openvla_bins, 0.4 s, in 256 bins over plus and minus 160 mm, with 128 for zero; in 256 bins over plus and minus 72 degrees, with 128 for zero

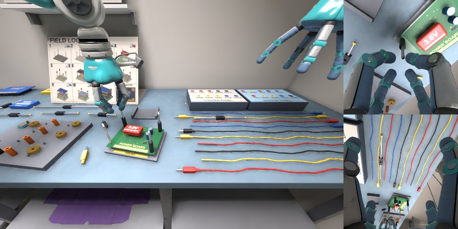R 303 -120 284, -18 83 53, -54 36 -76, 126, tips 0 -73 123, 72 0 123, 0 72 123, -72 0 123. L -162 -24 327, 0 82 57, 98 12 -17, 24, tips 0 18 123, 19 0 123, 0 -19 123, -19 0 123. Base. Head 0 34. Camera 268, 0 -82 -57

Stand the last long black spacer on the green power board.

128 128 128 128 128 128 255 128 128 128 128 128 128 128 128 128 128 128 128 63 130 104 128 134 132 48 128 128 128 128 128 128 128 128 128 128 128 128 128 128 128 128 128
